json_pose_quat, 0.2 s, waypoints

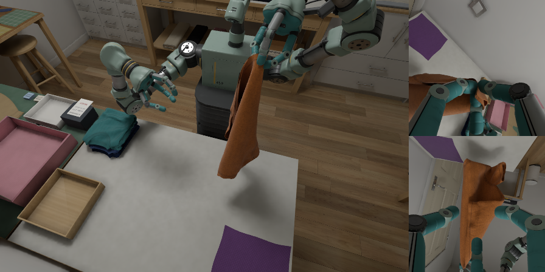R 440 -149 348, 22 88 -41, -91 34 24, 59, tips 0 -38 147, 32 19 147, -33 19 147. L 486 124 581, 79 -22 -57, 55 -16 82, 0, tips 0 9 143, 6 -3 142, -5 -4 142. Base. Camera 911 119 863, -56 -17 -81, -28 96 0
{"right": {"position": [0.440, -0.149, 0.348], "rotation": [0.378, -0.424, 0.726, 0.386], "gripper": 0.059, "thumb": [0.000, -0.038, 0.147], "index": [0.032, 0.019, 0.147], "middle": [-0.033, 0.019, 0.147]}, "left": {"position": [0.486, 0.124, 0.581], "rotation": [0.369, 0.707, 0.535, 0.280], "gripper": 0.000, "thumb": [0.000, 0.009, 0.143], "index": [0.006, -0.003, 0.142], "middle": [-0.005, -0.004, 0.142]}, "base": [0.000, 0.000, 0.000]}

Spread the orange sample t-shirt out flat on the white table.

{"right": {"position": [0.441, -0.148, 0.348], "index": [0.033, 0.019, 0.147], "middle": [-0.032, 0.019, 0.147]}, "left": {"position": [0.487, 0.125, 0.581], "rotation": [0.370, 0.707, 0.534, 0.279], "gripper": 0.022, "thumb": [0.000, -0.011, 0.129], "index": [-0.020, 0.012, 0.119], "middle": [0.020, 0.011, 0.119]}}
